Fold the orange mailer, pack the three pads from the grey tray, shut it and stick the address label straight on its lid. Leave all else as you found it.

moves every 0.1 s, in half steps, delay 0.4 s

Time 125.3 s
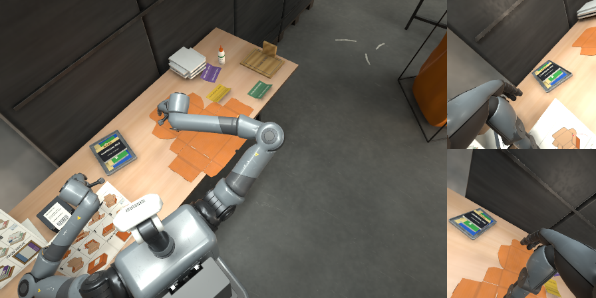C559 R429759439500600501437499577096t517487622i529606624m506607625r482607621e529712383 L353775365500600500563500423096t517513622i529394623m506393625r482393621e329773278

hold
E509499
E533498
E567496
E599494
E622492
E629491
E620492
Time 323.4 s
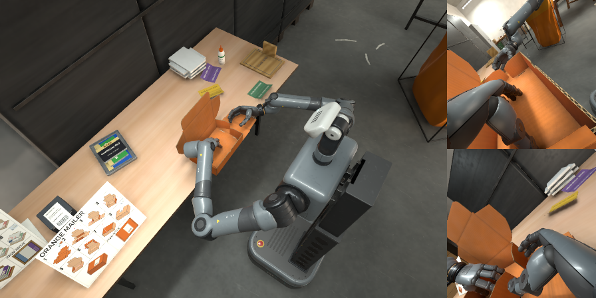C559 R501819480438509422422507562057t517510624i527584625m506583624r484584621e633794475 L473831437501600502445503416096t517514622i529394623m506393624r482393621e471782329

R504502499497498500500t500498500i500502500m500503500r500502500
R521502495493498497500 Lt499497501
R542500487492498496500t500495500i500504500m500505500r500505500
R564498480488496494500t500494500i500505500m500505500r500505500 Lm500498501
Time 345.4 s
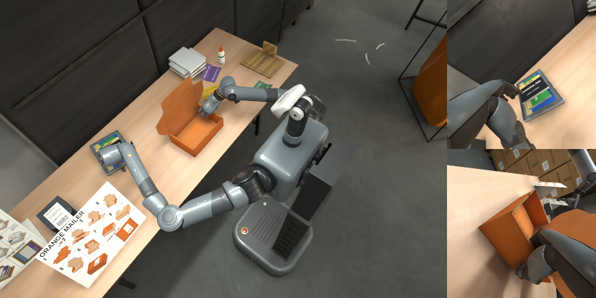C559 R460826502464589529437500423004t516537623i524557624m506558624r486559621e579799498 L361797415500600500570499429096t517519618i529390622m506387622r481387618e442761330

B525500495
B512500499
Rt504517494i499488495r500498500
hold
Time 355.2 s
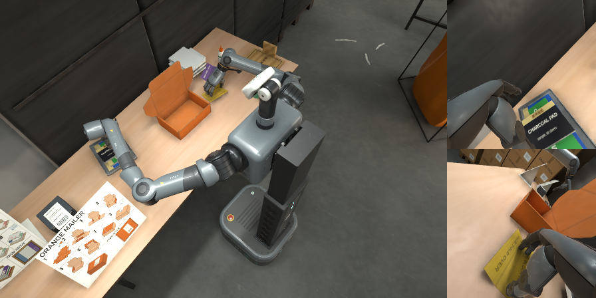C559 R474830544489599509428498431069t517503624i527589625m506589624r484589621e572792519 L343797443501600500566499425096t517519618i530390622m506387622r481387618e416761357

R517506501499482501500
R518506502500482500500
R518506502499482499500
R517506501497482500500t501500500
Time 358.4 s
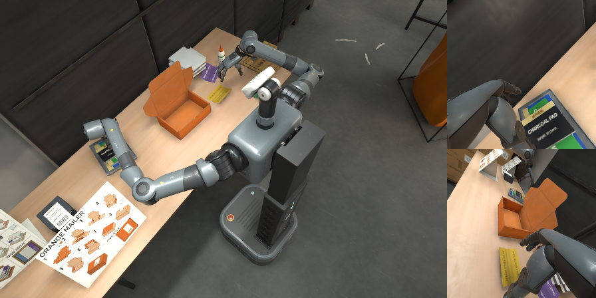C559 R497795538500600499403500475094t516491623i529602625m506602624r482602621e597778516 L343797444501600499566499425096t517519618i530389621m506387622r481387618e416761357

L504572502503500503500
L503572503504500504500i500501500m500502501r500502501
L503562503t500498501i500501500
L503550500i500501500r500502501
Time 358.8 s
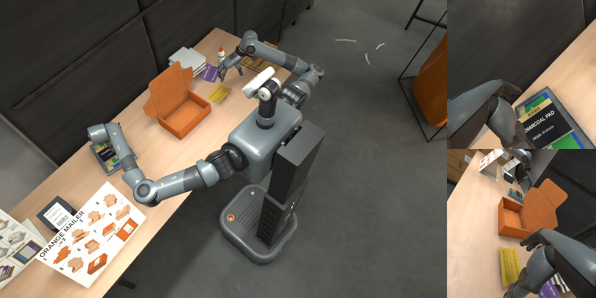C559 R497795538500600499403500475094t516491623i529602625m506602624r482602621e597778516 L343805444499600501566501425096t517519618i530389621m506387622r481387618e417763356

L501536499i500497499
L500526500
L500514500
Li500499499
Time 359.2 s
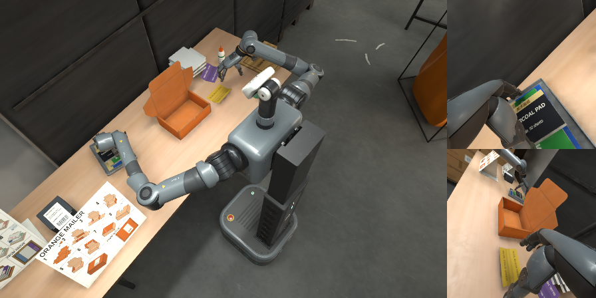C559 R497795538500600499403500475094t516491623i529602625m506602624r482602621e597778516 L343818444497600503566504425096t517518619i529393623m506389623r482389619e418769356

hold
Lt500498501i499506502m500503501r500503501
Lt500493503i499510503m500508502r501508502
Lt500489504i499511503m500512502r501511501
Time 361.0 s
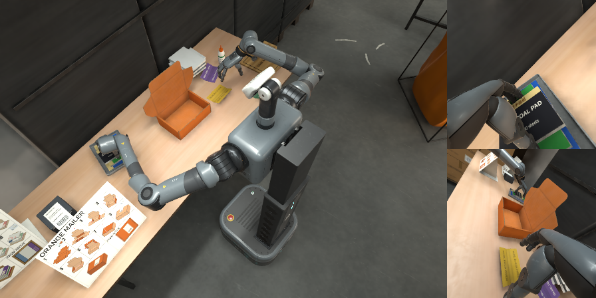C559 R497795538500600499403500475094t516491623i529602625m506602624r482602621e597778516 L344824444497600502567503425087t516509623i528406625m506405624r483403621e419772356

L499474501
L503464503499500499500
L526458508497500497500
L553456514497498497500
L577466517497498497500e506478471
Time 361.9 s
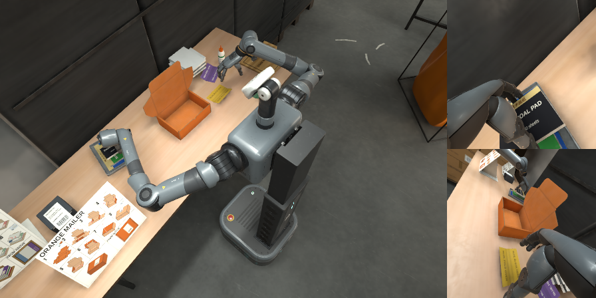C559 R497795538500600499403500475094t516491623i529602625m506602624r482602621e597778516 L349815446499600501567501426087t516509623i528406625m506405625r483403621e419768354

L599482527499498499500
L599484527499498499500
L599484527500496500500
L596484532
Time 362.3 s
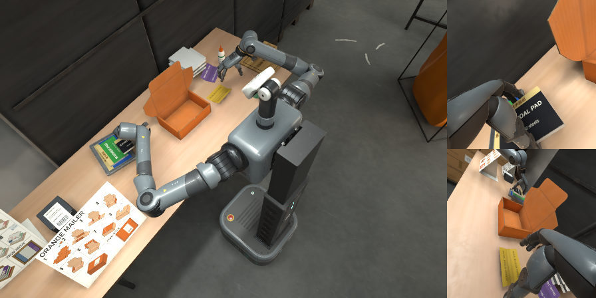C559 R497795538500600499403500475094t516491623i529602625m506602624r482602621e597779517 L373810451499600500569501428087t516509623i528406625m506405625r483403621e421765348

L596486541500498497500
L591492550500496497500t501468504r500504501
L585494558e485528573
L579498567499498499500e485528586
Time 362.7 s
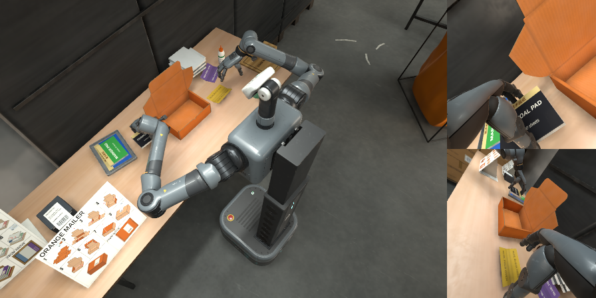C559 R497795538500600499403500475094t516491623i529602625m506602624r482602621e597779517 L394806456499600500571501430087t517509623i528406624m506405625r483404621e421767347

L574500573499496499500e491528597
L567502580500496500500e497526605
L561504583500496500500e503520605
L558506580e509516600
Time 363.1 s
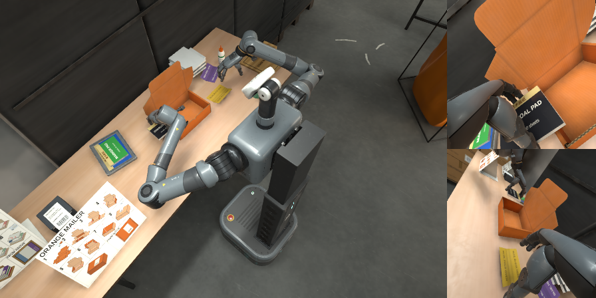C559 R497795538500600500403500475094t516491623i529602625m506602624r482602621e597778517 L413804467499600500573501431087t517509623i528406624m506405625r483404621e418773359

L553504574500498500500e514510590
L541502557e515504570
L529502541503498500500e513502547
L515500519t500467504i499519501r500503500
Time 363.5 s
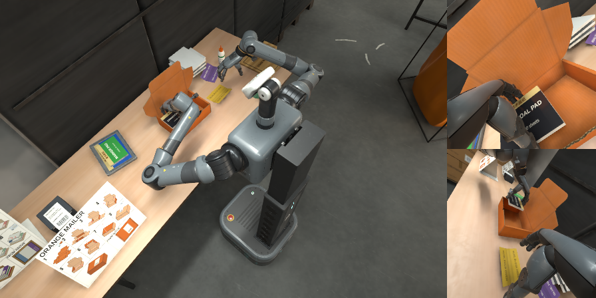C559 R497796538500600499403500475094t516491623i529602625m506602624r482602621e597778516 L427805485500600500575500434087t517509623i528406624m506405625r483404621e417778381

L504500504
hold
hold
hold
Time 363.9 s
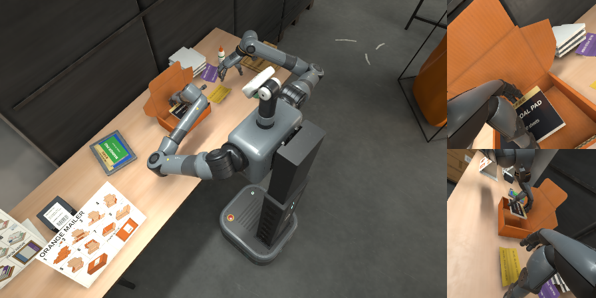C559 R497795538500600499403500475094t516491623i529602625m506602624r482602621e597778516 L435806496500600500576500435087t517509623i528406625m506405625r483404621e420780396

hold
L500498497
L502496496
hold
hold
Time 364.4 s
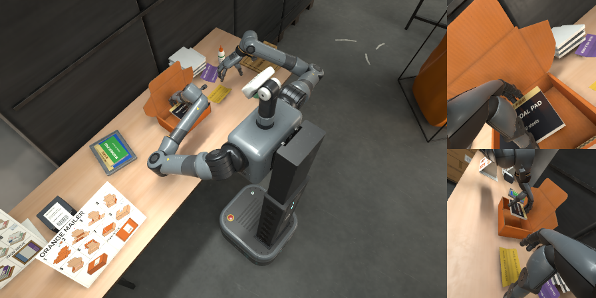C559 R497795538500600499403500475094t516491623i529602625m506602624r482602621e597778516 L435806496500600501576501435087t516509623i528406625m506404625r483403621e421780397

hold
L493512504500500503500t502468503i499519500r500504500
L488528508501500504500
L488546508503500503500
L494560505503500503500
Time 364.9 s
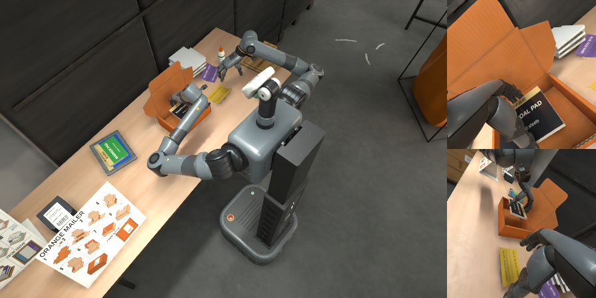C559 R497795538500600499403500475094t516491623i529602625m506602624r482602621e597778516 L435806496500600501576501435087t516509623i528406625m506404625r483403621e421780397

L497566503
L500562500
L499554499t503468504i499518501r499505501e505514490
L500546497
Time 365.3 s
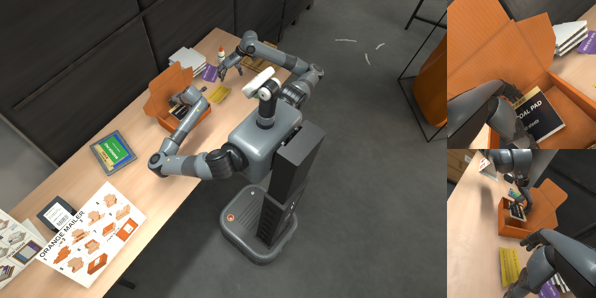C559 R497795538500600499403500475094t516491623i529602625m506602624r482602621e597778516 L433811497498600501576503435087t516509623i528406625m506405625r483404621e421782396

L499536499
L500526500t501476504i499514501m500508500r499503500
Lt500492502i500505500m500503500r500501500
L501508499t499500500i500499500m500499500r500499500
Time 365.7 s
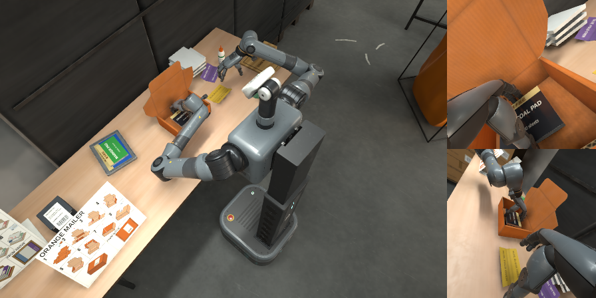C559 R497795538500600499403500475094t516491623i529602625m506602624r482602621e597778516 L433825498497600502576504435087t517509623i528406625m506405625r483404621e423786394

Lt499501500i500499500m500499500r500499500
Lt500501500i500498500m500498500r500498500
Lt500501499i500498500m500498500r500497500
Lt500504498i501494500m500492500r499493500
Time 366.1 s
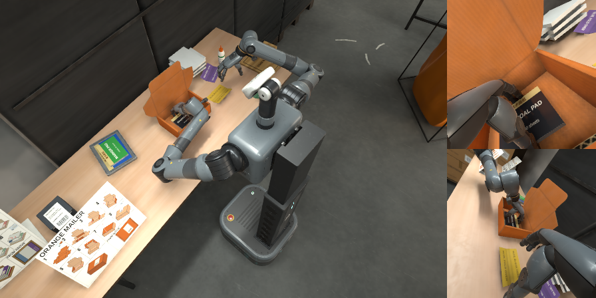C559 R497795538500600499403500475094t516491623i529602625m506602624r482602621e597778516 L433830498497600502576504435088t518510623i528406625m506405625r483404621e424788394

Lt500506498m500489500
Lt500506498i500496500m500488500r499494500
Li500496499m500491499
hold
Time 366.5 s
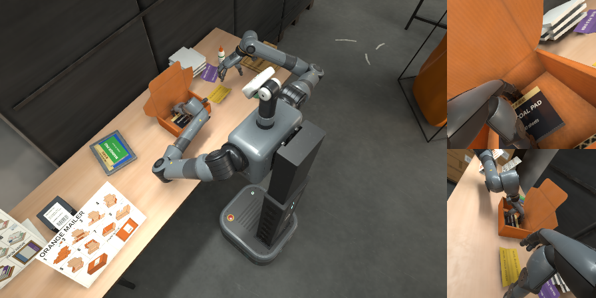C559 R497795538500600499403500475094t516491623i529602625m506602624r482602621e597778516 L433830498497600502576504435092t517512622i528403625m506403625r483402621e424788394

Lt500502499m500499500
Lt500501499m500504501
hold
Lt500497501i500501500
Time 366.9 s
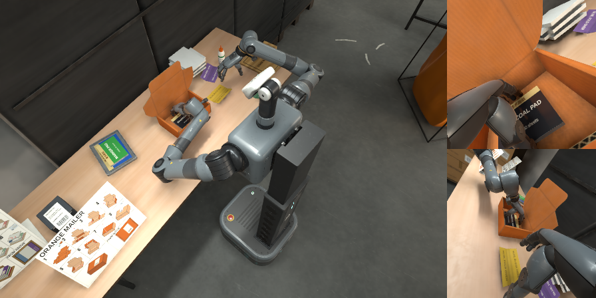C559 R497795538500600499403500475094t516491623i529602625m506602624r482602621e597779516 L433830498497600502576504435096t517516620i529396624m506390625r482394621e424788394

L501498499t500492503i500504502m500505501
L501482499t500485504i500507502m500507501
L501460499t500477505i499511503m500509501
L501434499t500486503i500506501m500505500
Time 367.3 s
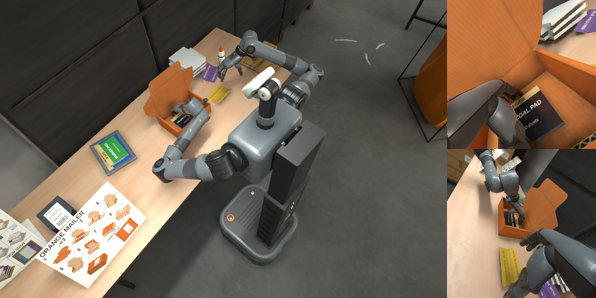C559 R497795538500600499403500475094t516491623i529602625m506602624r482602621e597779516 L433831498497600502576504435096t517517620i529394624m506390624r482393621e424788394

L502414496500498500500t500507499i501493498m500499499r500503500e485470508
L491412481500492500500t500517497i501485496m500493499r500499500e482466500
L481422464499484499500t500510498i501491497m500498499r500503500e484474488
L468452443500474497500t500508497i501492497m500495499r500496499e488488468
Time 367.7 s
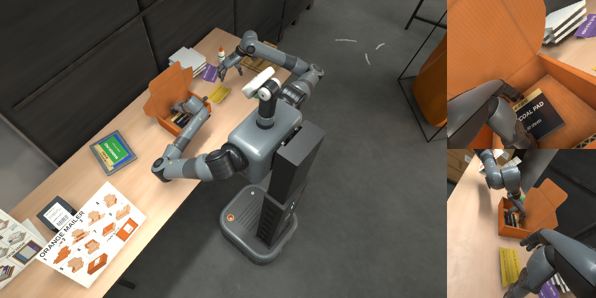C559 R497795538500600499403500475094t516491623i529602625m506602624r482602621e597779516 L433827497497600502576504435086t517503624i528404626m506397625r482393621e424787394

L456478430500466497500t500502499i500498499m500498500r500499500
L450490421497462497500t500508496i501492496m500492497r499492497
L450492424497462497500t500501500i500499500m500499500r500499500
L447494426499462499500t500505497i501494497m500495497r499495497
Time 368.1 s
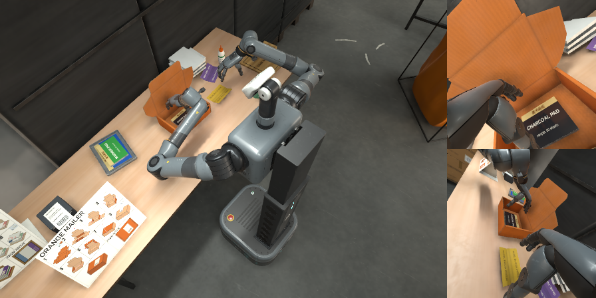C559 R497795538500600499403500475094t516491623i529602625m506602624r482602621e597779516 L431807492497600502581504442096t517511622i529396624m506395624r482395621e420781393

L443494428497462500500t500508496i501493496m500493496r499493496e497494452
L437494433497462500500i501494496e497490457
L431496438499462499500i501494496m500495497r499495497e499494463
L424498445499462499500i501495496e498490467
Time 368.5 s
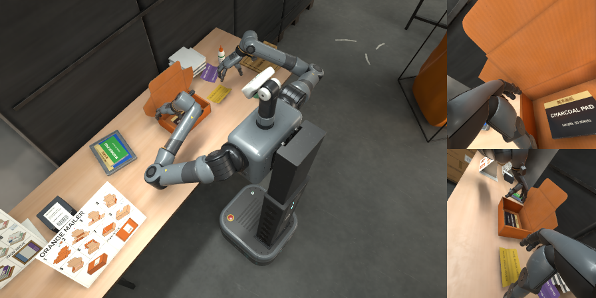C559 R497795538500600499403500475094t516491623i529602625m506602624r482602621e597779516 L420805476499600502594502466096t517516620i529390622m506390623r482390619e419782383

L415498450499464499500i501495496m500499499r500499499e490468471
L407498460500464500500i501493495m500499499r500499499e488464478
L403500466500464500500i501493495e492476494
L400502472499464501500i501494496
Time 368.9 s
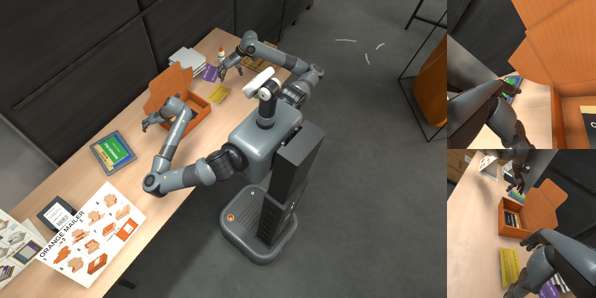C559 R497795538500600499403500475094t516491623i529602625m506602624r482602621e597778516 L406804462500600501600500494096t517523617i530387621m506383619r481383615e419780373

L398502476499466501500
L396500477500468503500
L398502476501468501500
L398502476501466501500
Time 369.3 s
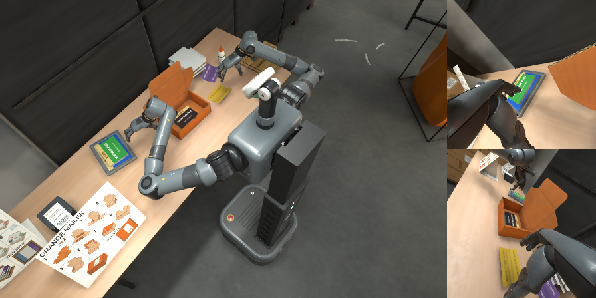C559 R497795538500600499403500475094t516491623i529602625m506602624r482602621e597779516 L386804453500600500598499521096t517524616i530384619m506381618r481382614e417775369

L399502478500466503500
L409502480500470503500
L420502483499474501500e496478547
L443500487499482501500
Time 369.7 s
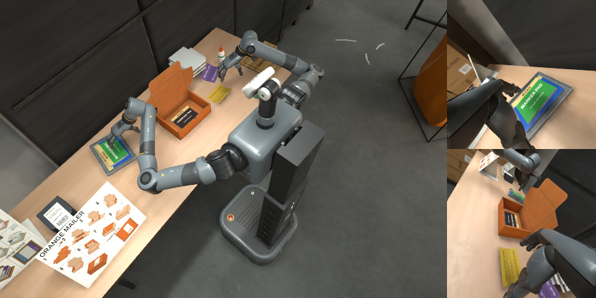C559 R497795538500600499403500475094t516491623i529602625m506602624r482602621e597779516 L366804449500600500591500542096t517524616i530384619m506381618r481382614e416773373

L464498492500488503500
L482500498
hold
hold
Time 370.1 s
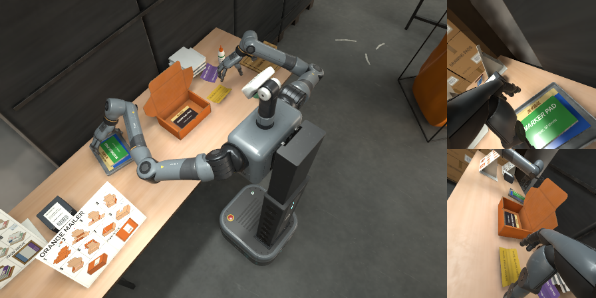C559 R497795538500600500403500475094t516491623i529602625m506602624r482602621e597778516 L344805444501600500577500564096t517524616i530384619m506381618r481382614e415769383

hold
hold
hold
hold
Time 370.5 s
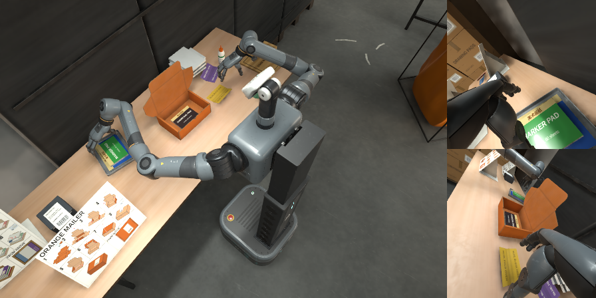C559 R497795538500600499403500475094t516491623i529602625m506602624r482602621e597778516 L341805444500600500575500566096t517524616i530384619m506381618r481382614e414768387

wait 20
L501518501i500499498r500501500
L504540504499500501500t500499500i500500499m500502501r500502501
L505564506497500503500i500500498
L507576507498500504500t500498501i500500499m500503502r500502502
L504570504498500504500
L503558503t500498501i500501500
